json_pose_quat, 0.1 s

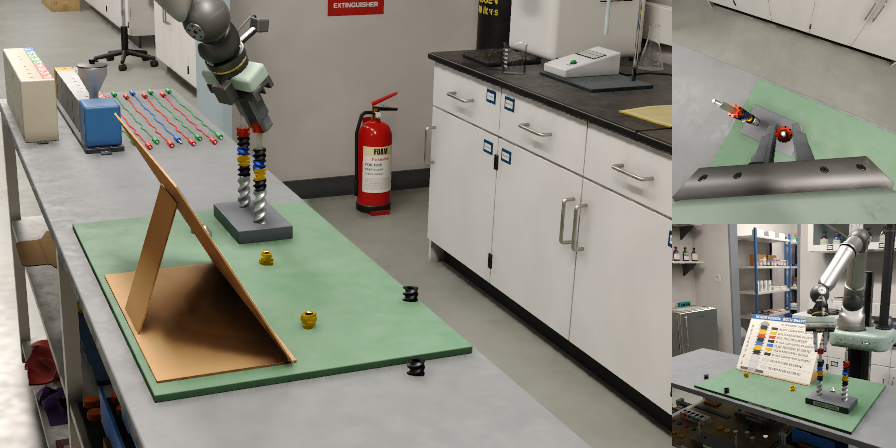R 650 92 223, 47 26 -85, 48 -88 0, 22. Base. Camera 97 -1693 661, 35 88 -32, 93 -36 1
{"arm": {"position": [0.650, 0.092, 0.223], "rotation": [0.069, -0.931, -0.238, -0.268], "gripper": 0.022}, "base": [0.000, 0.000, 0.000]}

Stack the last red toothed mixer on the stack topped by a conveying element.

{"arm": {"position": [0.650, 0.092, 0.200], "gripper": 0.000}}
